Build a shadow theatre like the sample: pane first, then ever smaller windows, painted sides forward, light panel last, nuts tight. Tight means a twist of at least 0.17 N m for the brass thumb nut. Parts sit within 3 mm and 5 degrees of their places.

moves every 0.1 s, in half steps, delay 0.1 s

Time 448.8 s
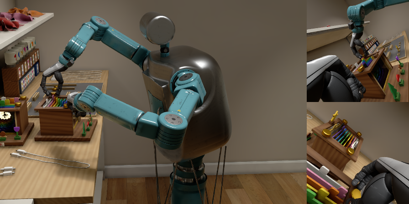C516 R393613675500600500401500510028t515525624i523568625m506569626e433554744 L429618614483583552554552434000t521456581i517453624m506456575e512611551

L493526513514532515500
L493526513515532517500
L493526513515534517500
L491526514514534515500
L491528514514532515500
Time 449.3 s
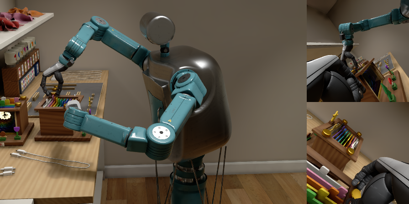C516 R393613675500600500401500510028t515525624i523568625m506569626e433554744 L427625618490572568524568431000t521456581i517453624m506456575e501623559

L491526514513530516500
L493530517511526512500
L495538525508518507500e468514530
L498546530505510504500e482516523
L499546532e493520517
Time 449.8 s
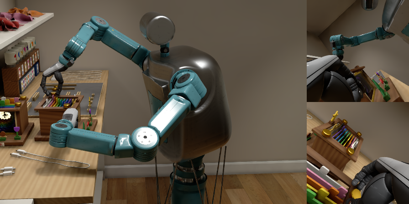C516 R393613675500600500401500510028t515525624i523568625m506569626e433554744 L426633624500564577501577436000t521456581i517453624m506456575e492628569

L499544530
L499538525
L499528516
L500518509
L499514503
